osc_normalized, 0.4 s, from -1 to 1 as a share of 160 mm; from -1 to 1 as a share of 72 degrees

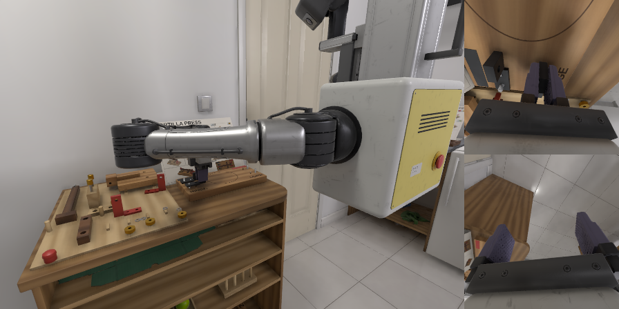R 388 -385 268, 0 0 -100, -82 -57 0, 94. L 483 300 66, 0 0 -100, -100 1 0, 12. Base. Camera -252 589 367, 83 -49 -26, -51 -86 -2

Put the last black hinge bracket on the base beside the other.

[0.000, 0.000, 0.000, 0.000, 0.000, 0.000, -1.00, 0.004, 0.002, -0.060, -0.002, -0.001, 0.000, 0.43, 0.000, 0.000, 0.000]
